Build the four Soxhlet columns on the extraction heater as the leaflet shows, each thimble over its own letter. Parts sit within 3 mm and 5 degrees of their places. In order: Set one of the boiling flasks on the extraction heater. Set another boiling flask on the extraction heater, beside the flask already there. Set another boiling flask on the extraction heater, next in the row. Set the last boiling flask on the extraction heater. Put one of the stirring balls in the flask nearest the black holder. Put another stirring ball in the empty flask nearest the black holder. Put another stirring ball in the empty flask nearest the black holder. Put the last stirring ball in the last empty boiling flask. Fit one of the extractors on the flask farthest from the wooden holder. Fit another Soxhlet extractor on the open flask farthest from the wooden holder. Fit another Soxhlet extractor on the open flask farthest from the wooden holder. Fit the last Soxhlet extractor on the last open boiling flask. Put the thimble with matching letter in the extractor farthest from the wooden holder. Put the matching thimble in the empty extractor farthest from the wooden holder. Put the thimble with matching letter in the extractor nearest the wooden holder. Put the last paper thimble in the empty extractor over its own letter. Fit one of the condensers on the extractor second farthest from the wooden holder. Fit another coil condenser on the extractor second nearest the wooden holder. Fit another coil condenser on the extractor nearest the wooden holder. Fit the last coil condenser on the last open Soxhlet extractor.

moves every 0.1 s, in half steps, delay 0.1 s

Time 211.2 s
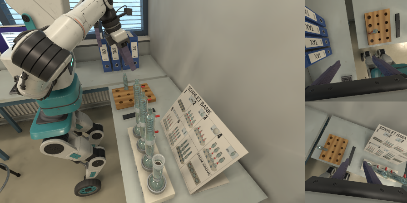C540 R475576408527595516554499416056e442531326 L408582511500600500531500405128e354550551

R477538569501464502500e522500539
R477538569500462500500e525504542
R477538569498462501500e528508545
R477538569500462503500e527508550
R477538569500462503500
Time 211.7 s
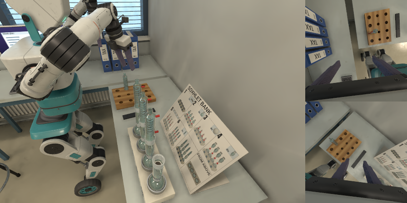C540 R468587429517596523582499442056e451532340 L408582511500600500531500405128e354550551

R477538569500464500500
R477540569500464500500
R477538569500462500500
R479538568498462501500
R476538568498464501500
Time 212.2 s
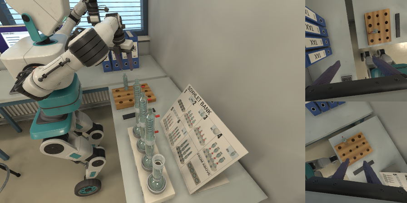C540 R463597446508596526596500471056e456535353 L408582511500600500531500405128e354550551

R476538568500464500500
R477536569500462500500
R477536569500462500500
R477538569499464498500e500524574
R477538569499464498500e494524573
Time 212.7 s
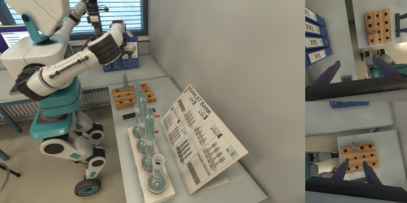C540 R456608466497597525600500510056e460544377 L408582511500600500531500405128e354550551

R478542566500466500500
R479546562500472500500
R485540547502482499500
R492532528502492499500
R498518510
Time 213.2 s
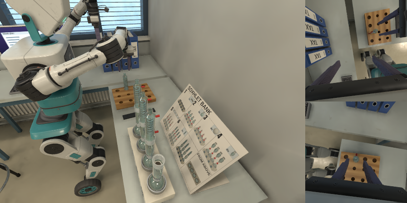C540 R451619481492597522594500534056e459551391 L408582511500600500531500405128e354550551

hold
hold
R500500500
hold
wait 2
R500514500
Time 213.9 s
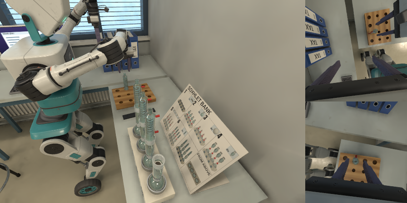C540 R451621483492597523594500534056e459552392 L408582511500600500531500405128e354550551

R500530500
R500548500
R500560500
R500558500
R500548500
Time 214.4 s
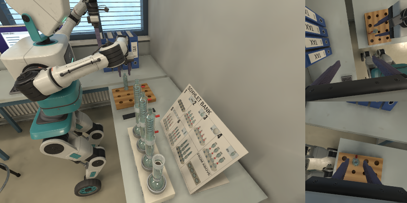C540 R451631483492597523594500535056e460557393 L408582511500600500531500405128e354550551

R500536500
R498524501
R500510500
hold
hold
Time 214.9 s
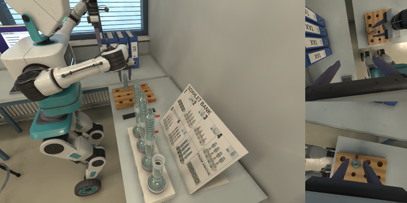C540 R451639483492597523594500534056e460561393 L408582511500600500531500405128e354550551

R500500500500500500460
R500500500500500500460
R500500500500500500460
R500500500500500500460
R500500500500500500490
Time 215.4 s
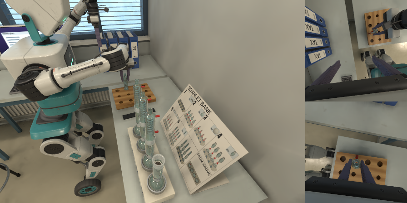C540 R451639483492597523594500534033e461561393 L408582511500600500531500405128e354550551

R500500500500500500490
R500500500500500500490
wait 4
R500484500
R500466500
R503446495
R508432485500502500500
R520422468500508500500
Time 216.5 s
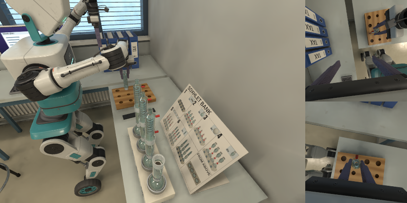C540 R451633482492597523594500534033e460558392 L408582511500600500531500405128e354550551

R528416453498512501500
R533418440498516501500e504452439
R537424435500520500500e501452433
R538428431500522500500
R540430427498522501500
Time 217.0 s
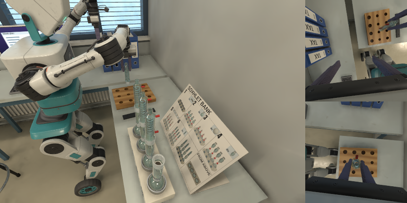C540 R459611469495597524597500522033e461546378 L408582511500600500531500405128e354549551

R540432427498522501500
R542436425499522498500
R539436422499522498500
R539436422498522501500
R539436422498522501500
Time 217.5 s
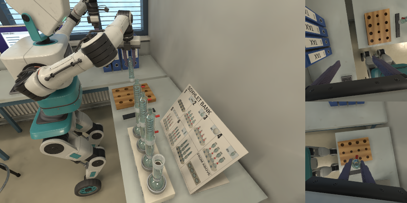C540 R469593449500597525600499501033e459539358 L408582511500600500531500405128e354550551

R539436422498522501500
R538436421500522500500e476478450
R538436421499522498500
R536436419499522498500
R534438419500522500500
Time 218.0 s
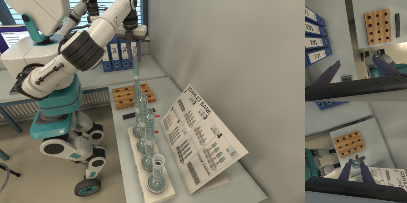C540 R480575427505597524598500480033e453534343 L408582511500600500531500405128e354550551

R534440419500522500500
R532440417497522500500
R532442415497522500500
R531444413499522498500
R529448410500522500500e475484474
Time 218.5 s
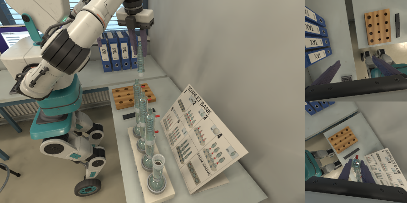C540 R488559404509597522592500461033e448532334 L408582511500600500531500405128e354550551

R527450409500522500500e468476478
R528452406499522498500e474484482
R526458404499522498500e481492484
R525466403499524498500e474484482
R524470398499524498500e464474486
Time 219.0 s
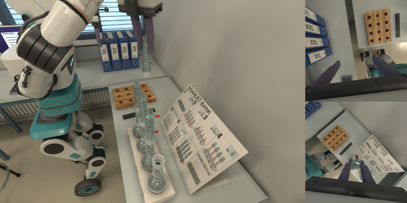C540 R496545379514597520582500442033e442528328 L408582511500600500531500405128e354550551

R523474397499522498500e463472490
R521478395497522500500e468476496
R520486394497522500500e476480497
R518492395499522498500e482486497
R517500394499522498500e487492498
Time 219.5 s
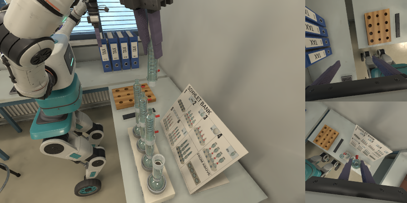C540 R501539350518597517568500426033e433522326 L408582511500600500531500405128e354550551

R517506394497522500500e497498500
R516514395497524500500e505506496
R515526398497524500500e508516488
R513546407500522500500e500532460
R511568423500522500500e490548432
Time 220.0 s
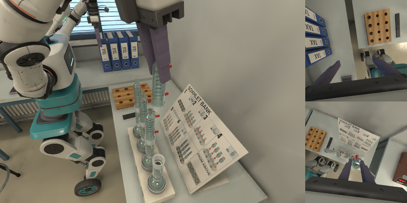C540 R505542321521597512550500414033e433523324 L408582511500600500531500405128e354550551

R507588447500522500500e481568416
R504598471500520500500e481584416
R502598487500516500500e487590429
R500590494500510500500e496586449
R500568497500504500500e497566469
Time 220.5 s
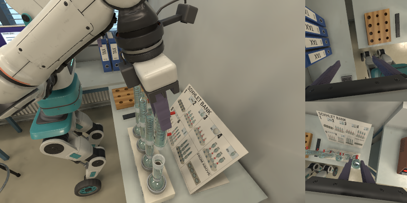C540 R506566308523597508533500406033e429542304 L408582511500600500531500405128e354550551

R499544498500502500500
R498520501
R500506500
R500500500
hold
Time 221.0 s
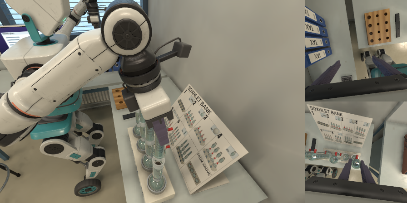C540 R506577308523597507531500405033e428552299 L408582511500600500531500405128e354550551

hold
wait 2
R499510498
R499520498
R499524498
R500522500
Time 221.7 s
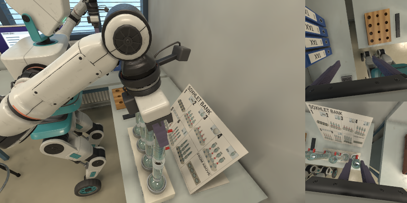C540 R506579307523597507531499405033e428554298 L408582511500600500531500405128e354550551

R500522500
R500522500
R500522500
R500518500
R500510500
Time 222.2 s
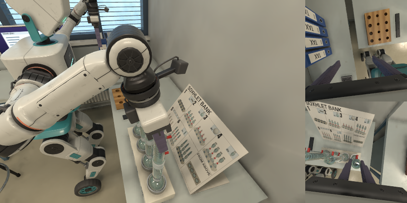C540 R506585308523597507531500405033e426558296 L408582511500600500531500405128e354550551

hold
hold
R500500500500500500523
hold
hold
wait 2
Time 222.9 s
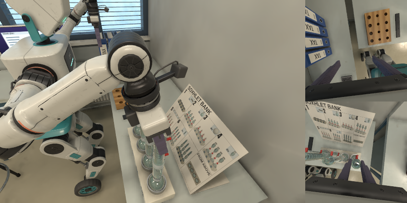C540 R506586307523597507531500405046e426559296 L408582511500600500531500405128e354550551

hold
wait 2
R498486501
R498468501
R498444501
R498426504
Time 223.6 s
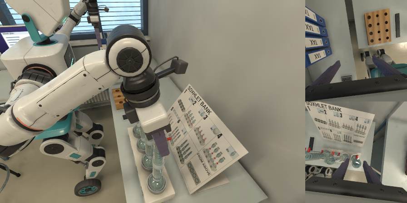C540 R506583308523597507531500405056e427557297 L408582511500600500531500405128e354550551

R493422511
R488428523
R475446545e496468511
R463462565e487480500
R459474569e485484497
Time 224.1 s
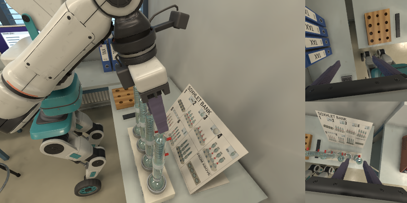C540 R503565313523597507531500405056e429546302 L408582511500600500531500405128e354550551

R462480564e484484500
R472484550e488486502
R482490534e494490502
R490496516
hold
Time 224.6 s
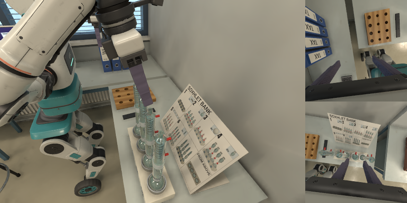C540 R495559329524597507530499405056e426542302 L408582511500600500531500405128e354550551

hold
hold
hold
hold
hold
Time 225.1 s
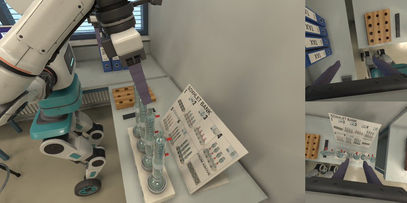C540 R494559329523597507531500405056e426542302 L408582511500600500531500405128e354550551

hold
hold
hold
hold
hold
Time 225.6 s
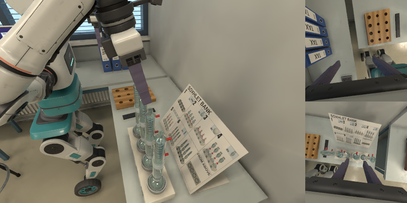C540 R494559329523597507531500405056e426542302 L408582511500600500531500405128e354550551

done
